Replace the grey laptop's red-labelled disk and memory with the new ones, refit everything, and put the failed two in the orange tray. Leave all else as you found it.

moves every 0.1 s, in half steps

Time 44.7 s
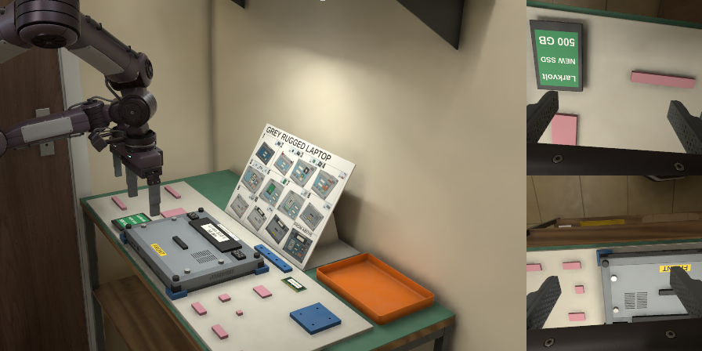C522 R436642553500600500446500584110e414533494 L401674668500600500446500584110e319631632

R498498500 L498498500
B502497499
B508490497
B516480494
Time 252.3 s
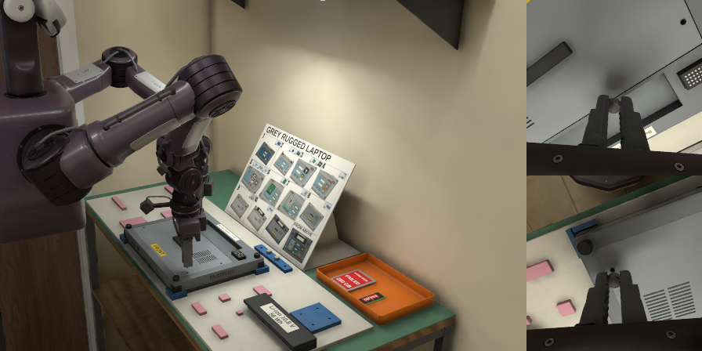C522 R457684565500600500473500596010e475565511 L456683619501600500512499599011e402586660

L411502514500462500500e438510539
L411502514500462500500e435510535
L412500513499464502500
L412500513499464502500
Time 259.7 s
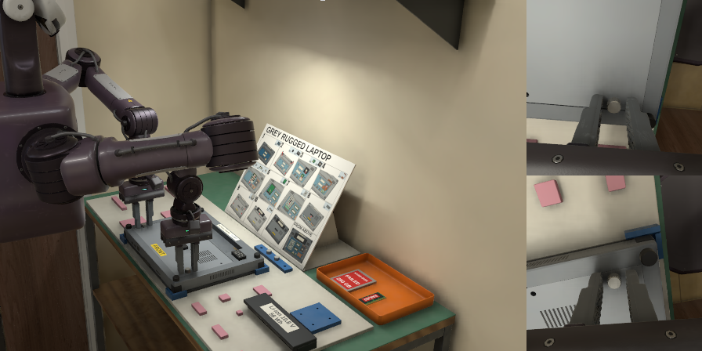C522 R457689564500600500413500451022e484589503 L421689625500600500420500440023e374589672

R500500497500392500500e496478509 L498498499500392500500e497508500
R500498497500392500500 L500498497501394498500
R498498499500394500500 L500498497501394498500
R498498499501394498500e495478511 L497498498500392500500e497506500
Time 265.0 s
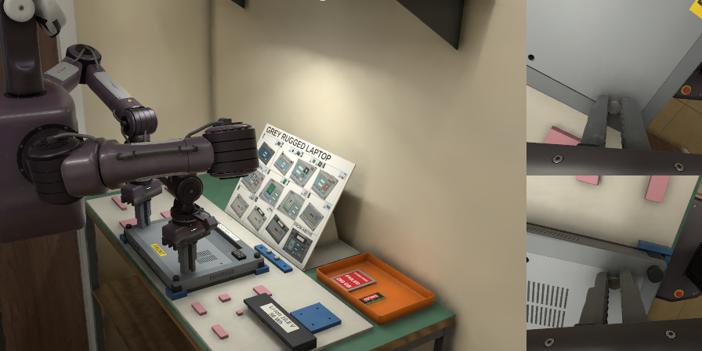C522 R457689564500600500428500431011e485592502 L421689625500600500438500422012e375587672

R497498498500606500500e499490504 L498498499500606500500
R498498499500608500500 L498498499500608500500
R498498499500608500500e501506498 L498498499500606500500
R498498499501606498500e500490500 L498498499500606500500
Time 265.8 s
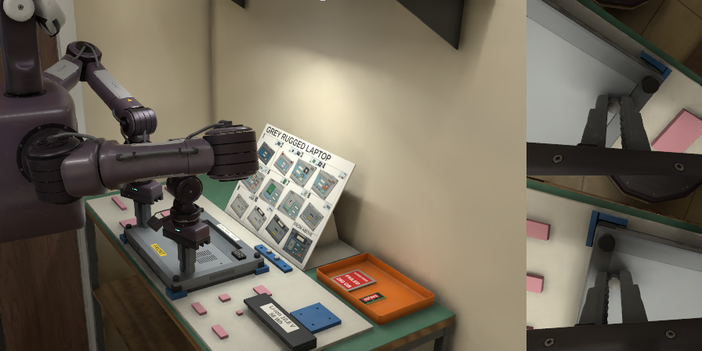C522 R457689564500600500427500568011e485593502 L421689625500600500419500558012e375585671

hold
hold
hold
R500498497
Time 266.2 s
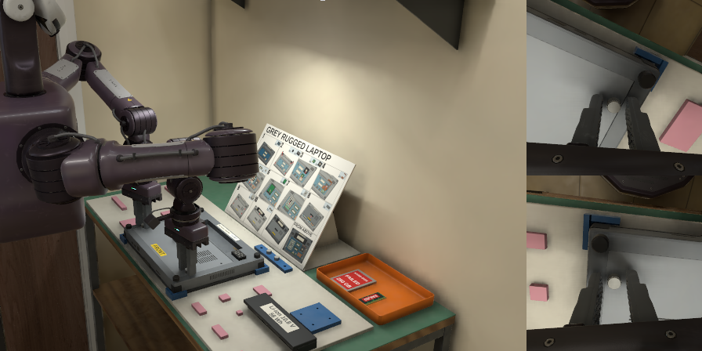C522 R457689564500600500432500574023e485594502 L421689625500600500423500564023e375585671

hold
hold
hold
R498498499500466500500 L500500497500466500500
R498498499500432500500e498486506 L498500499500432500500
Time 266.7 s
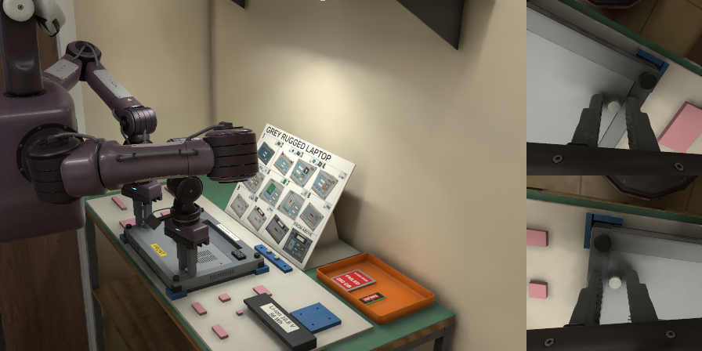C522 R457689564500600500430500571023e485593502 L421689625500600500421500561023e375585671

R498500499500410500500 L498498499500410500500
R498500499500398500500 L498498499500398500500
R500498497500394500500e496476505 L500500497500394500500
R500498497501394498500 L500500497500394500500
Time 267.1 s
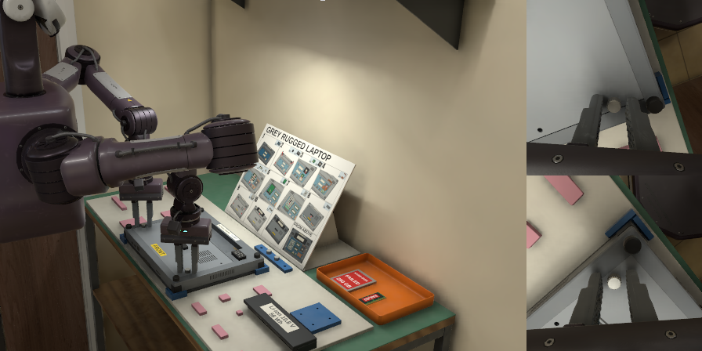C522 R457689564500600500400500499023e484589503 L421689625500600500401500486023e374588672

R498498499501394498500 L500498497500394500500e503506500
R498498499500392500500 L498498499500392500500
R500500497500392500500e493480513 L498498499501392498500
R498500499500394500500 L498498499500394500500
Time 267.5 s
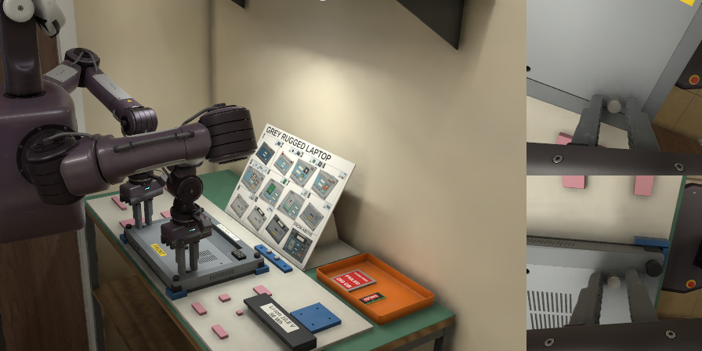C522 R457689564500600500425500434023e483584505 L421689625500600500434500424023e374590673

R498498499500394500500 L500498497500394500500
R500498497500394500500e492476511 L500500497500392500500e503506500
R500498497500392500500 L498498499500394500500
R498498499501392498500 L497498498500394500500
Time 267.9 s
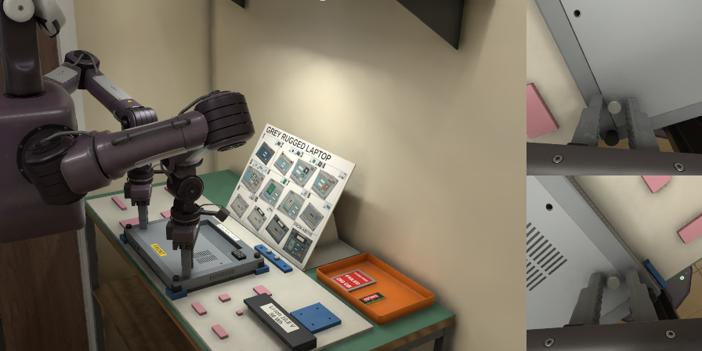C522 R457689564500600500495500400023e482579507 L421689625500600500509500400023e373591673

R498500499501394498500 L497498498500394500500
R500500497500394500500e489474515 L500498497500392500500e504504501
R500498497500394500500 L501500498500392500500
R498498499500394500500 L498500499500394500500
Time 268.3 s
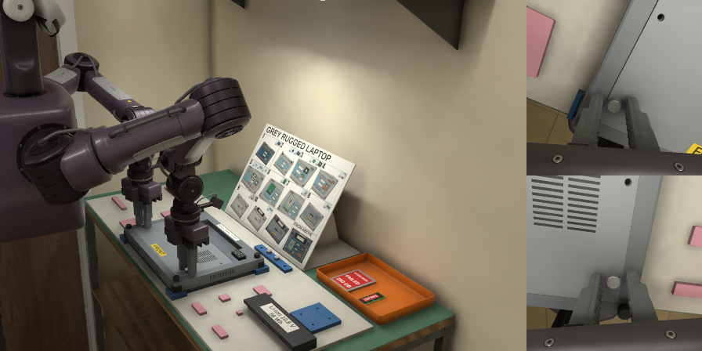C522 R457689564500600500569500428023e480574509 L421689625500600500579500438023e373593673

R497500498500394500500 L498498499500394500500e500506500
R498498499500394500500 L500498497500394500500
R500498497500392500500 L500498497500394500500
R500498497500392500500e496492505 L500498497500394500500e503504500
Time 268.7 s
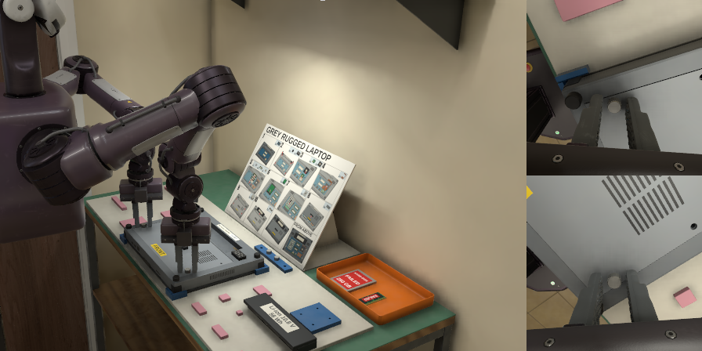C522 R457689564500600500599500510023e477569512 L421689625500600500597500523023e372595673

R498500499500394500500 L498498499500392500500
R500500497500394500500e502504501 L500498497500392500500
R500498497500394500500 L497500498500394500500
R500498497500394500500e501502498 L500500497500394500500e506500499
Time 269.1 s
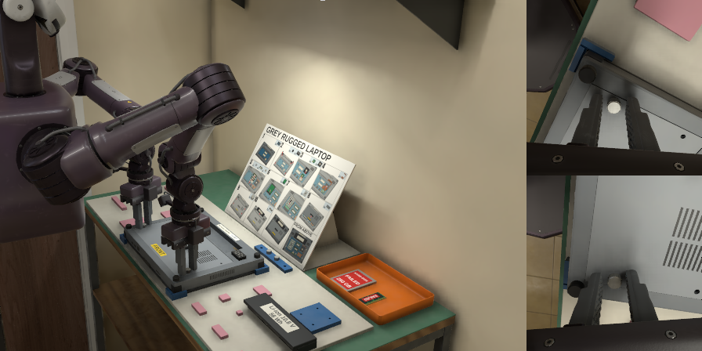C522 R457689564500600500569500573023e477569513 L421689625500600500558500581023e372597674

R498498499500392500500e501502498 L500498497500394500500e510486497
R498500499500394500492 L500498497500396500492
R500500497500404500500 L500498497500404500500e502498501
R498500496500420500500 L498498499500418500500
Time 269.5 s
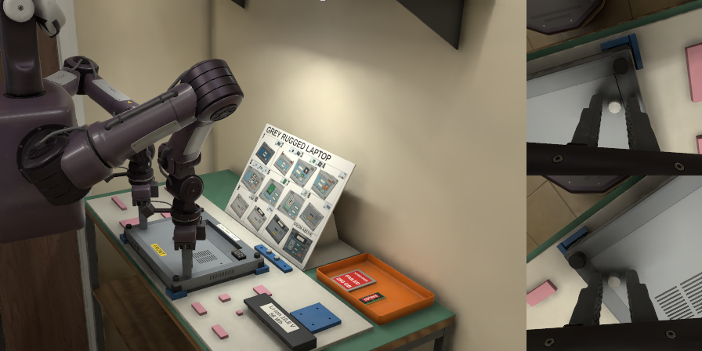C522 R457689564500600500488500599023e476567514 L421689625500600500475500597023e372595673

R498498499500454500500 L498498499500452500500
R500498497500484500494 L498500499500484500494
hold
R500498497501500498495 L498500499500500500495
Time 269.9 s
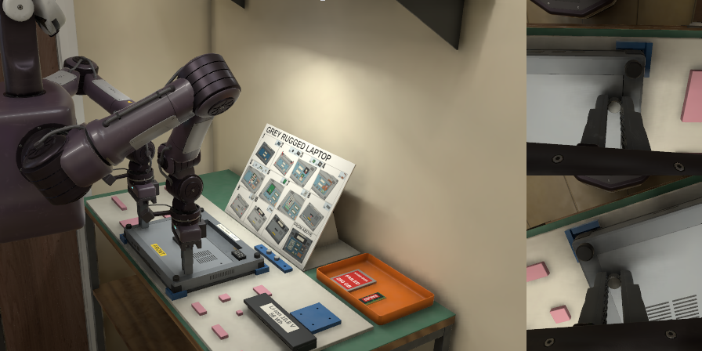C522 R457689564500600500467500595012e475566515 L421689625500600500455500589012e372596674

hold
R500498497500502500495 L498500499500502500495
hold
hold
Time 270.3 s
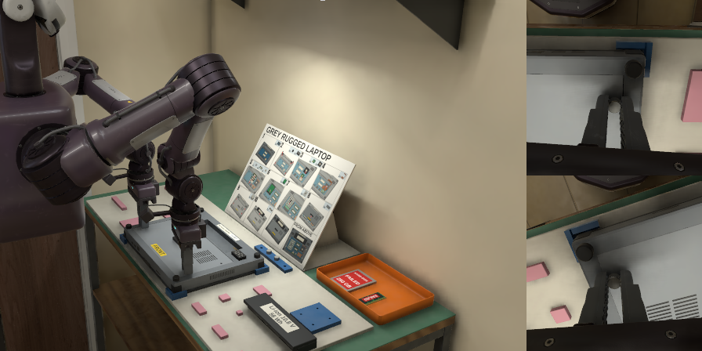C522 R457689564500600500468500595012e475566515 L421689625500600500455500589011e372596673

R500498497500534500500 L498500499500534500500
R500498497500570500500 L498500499502570501500
R500498497500590500500 L498500499502592501500e504492501
R500498497502600501500 L498498499500602500500
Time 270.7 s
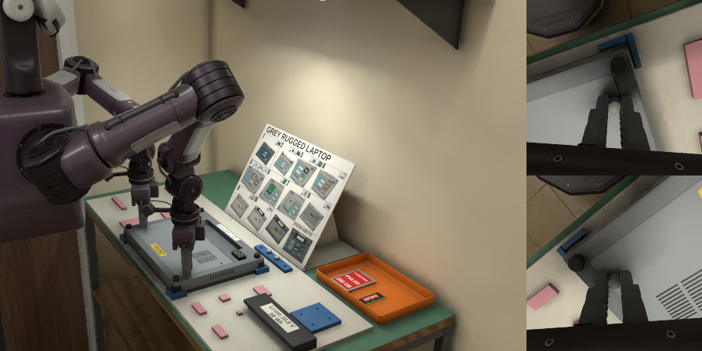C522 R457689564500600500511500599012e477569513 L421689625500600500497500600011e372595673

R500498497502606501500 L498498499500606500500
R500498497500608500500e512524487 L498498499500606500500e506490499
R500498497500606500500 L498498499500608500500
R500498497500606500500 L498498499501608498500
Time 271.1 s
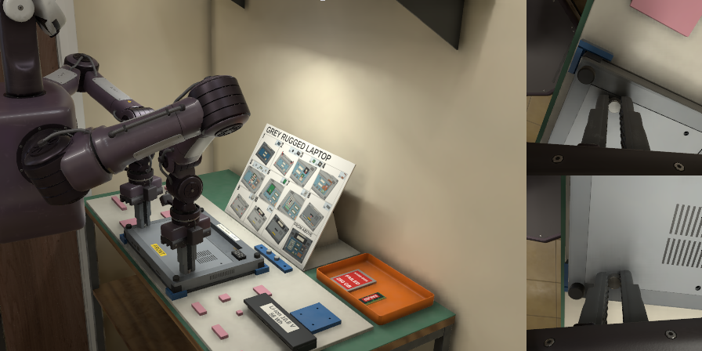C522 R457689565500600500579500561012e480574509 L421689625500600500570500571011e373593673

R500498497500606500500e510522490 L498498499503606500500e507490497
R500498497500608500500 L498498499502606501500
R500498497500608500500 L498498499500608500500
R498498496500606500500 L498498499500608500500e508490496
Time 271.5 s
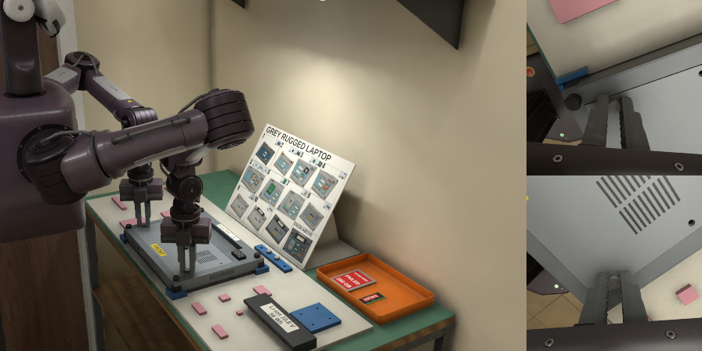C522 R457689565500600500599500485012e482580507 L421689625500600500600500498011e373592673

R498498496500606500500 L498498499501606498500
R498498496500608500500e506520492 L498498499501606498500
R498498496500606500500 L498498499503608500500
R498498496500606500500 L498498499501608498500e509488494
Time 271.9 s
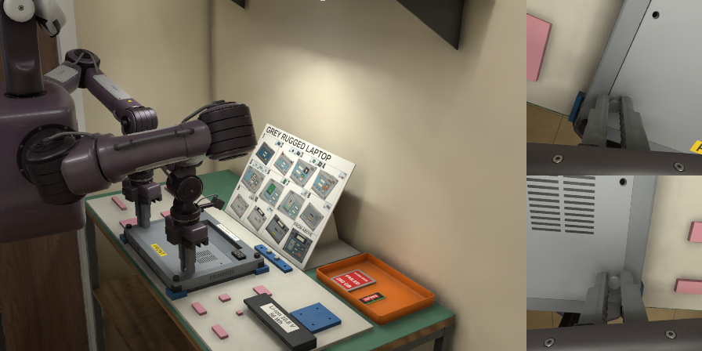C522 R457689565500600500557500418012e483585505 L421689625500600500568500427011e374590673

R498498496500608500500 L498498499500606500500
R498498496500606500500e504518495 L498498499502606501500
R498498496500606500500 L498498499502608501500
R498498496500606500500 L498498499500608500500
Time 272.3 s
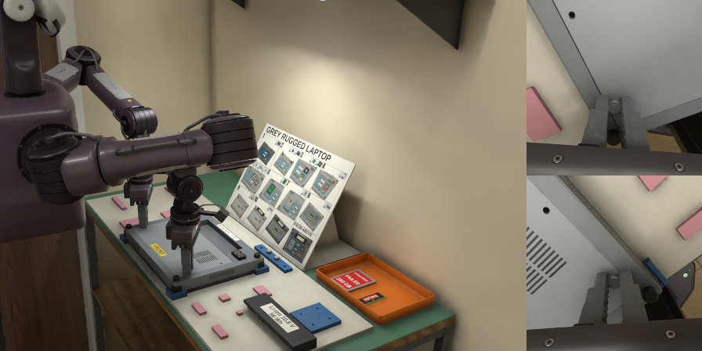C522 R457689564500600500490500400012e484589503 L421689625500600500504500400011e375588672

R498498496500606500500 L498498499500606500500e505488496
R498498499501608498500e502516497 L498498499502606501500e504500501
R498498499501608498500e499494504 L498498499502608501500
R498498499502608501500e498490503 L498498499500608500500
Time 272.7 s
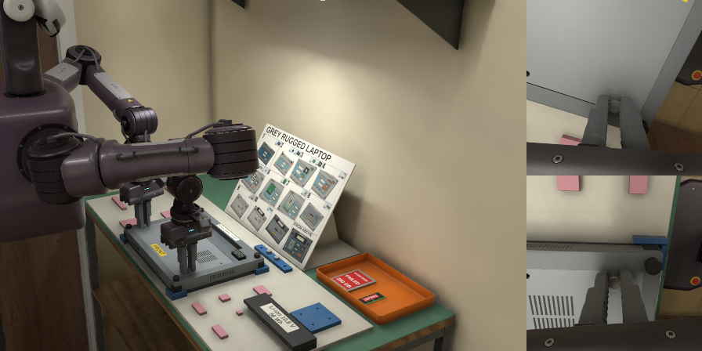C522 R457689564500600500421500438012e485592503 L421689625500600500431500428011e375587672

R498498499502606501500 L498498499500606500500
R498498499501606498500e501504498 L498498499500606500500
R500498497500606500500e499494502 L498498499500608500500
R500498497500606500500 L498498499500606500500
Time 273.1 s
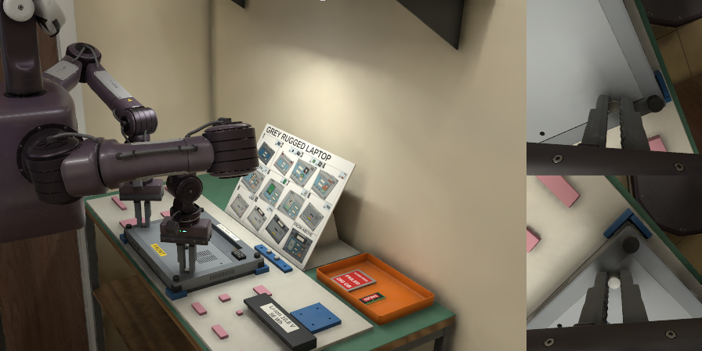C522 R457689564500600500401500514012e485591502 L421689625500600500400500500011e375586672

R500498497500596500500e502512494 L498498499501596498500
R500498497500580500511 L498498499501580498512
R500498497500548500500 L498498499500548500500
hold
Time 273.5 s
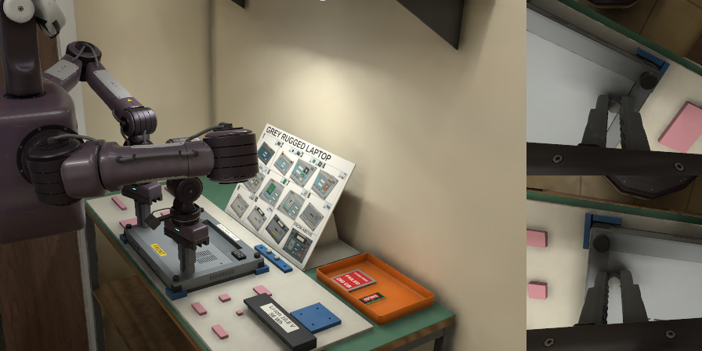C522 R457689564500600500430500572012e485594502 L421689625500600500421500562011e375585671

hold
hold
hold
hold
hold
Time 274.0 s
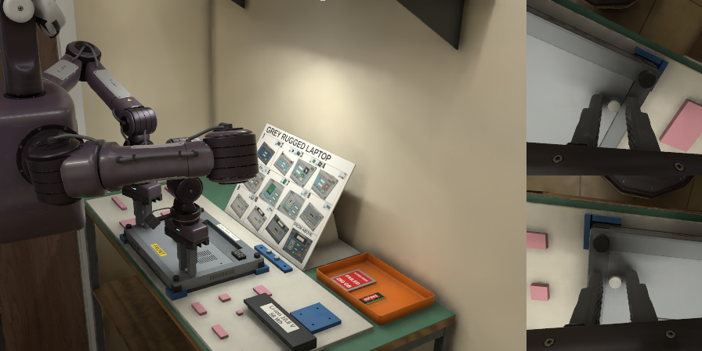C522 R457689564500600500432500573023e485594502 L421689625500600500423500564023e375585671

R498500499501466498500 L498498499501466498500
R498498499501430498500e499486504 L497498498500430500500e503502500
R498498499500410500500 L498498496500410500500
R498500499500400500500e497480508 L500498497500400500500
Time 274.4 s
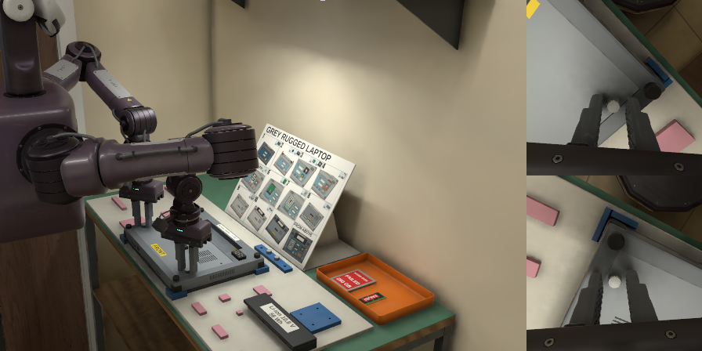C522 R457689564500600500408500538023e485592502 L421689625500600500403500525023e375585671

R500500497500394500500 L498500499500394500500
R500498497500392500500 L500500500500392500500
R498498499500392500500e496478509 L501498498500392500500e502508501
R498498499500394500500 L500498497501394498500
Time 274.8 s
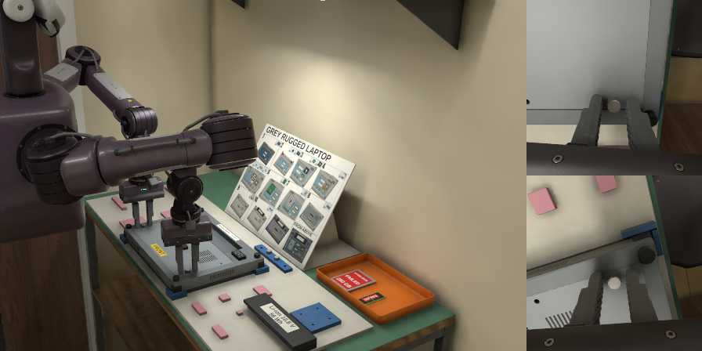C522 R457689564500600500409500460023e484587503 L421689625500600500415500447023e375588672

R498498499500394500500 L500498497501394498500
R498500499501394498500e495478511 L497500498500394500500e499508502
R500500497501392498500 L498498499500394500500
R500498497500392500500 L498498499500392500500
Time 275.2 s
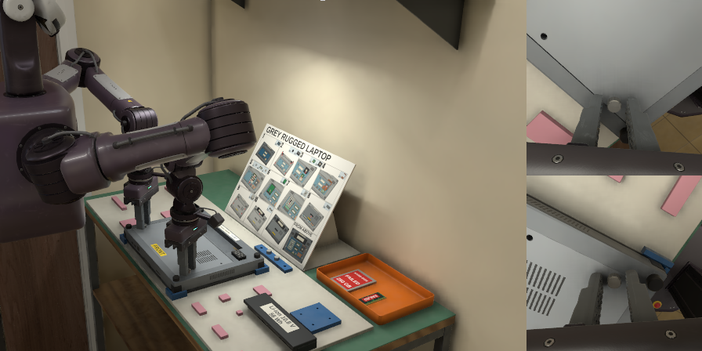C522 R457689564500600500466500406023e483582505 L421689625500600500479500402023e374590673

R498498499500394500500e492478511 L500498497500392500500e502508501
R498498499501394498500 L500498497500394500500
R500498497501394498500 L498498499500394500500
R500498497498394499500e489476515 L498500499501392498500e500506503
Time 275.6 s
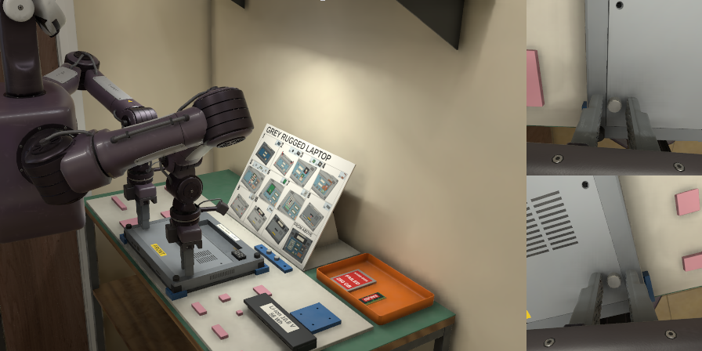C522 R457689564500600500544500410023e481578507 L421689625500600500556500417023e373592673

R498498499498392499500 L500500497501392498500
R498500499500392500500 L500498497500394500500
R500500497500394500500e488476513 L498498499500394500500e500504500
R500498497500394500500 L498498499500394500500
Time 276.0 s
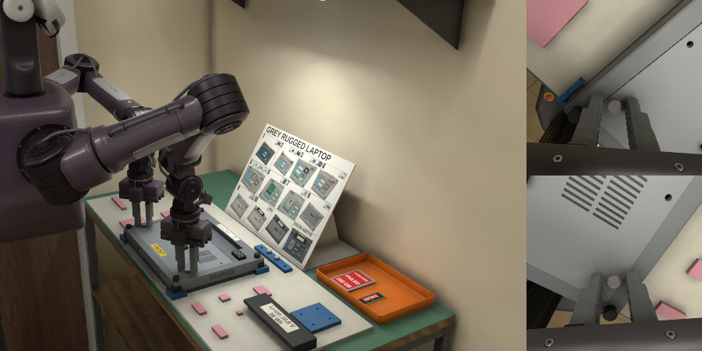C522 R457689564500600500592500461023e479572511 L421689625500600500596500474023e373593673

R498498496500394500500 L500498497500394500500
R498500499500394500500e498492503 L500500497500392500500
R498500499500392500500 L500500497500392500500
R500498497500392500500e500500500 L498498499500394500500e500502500
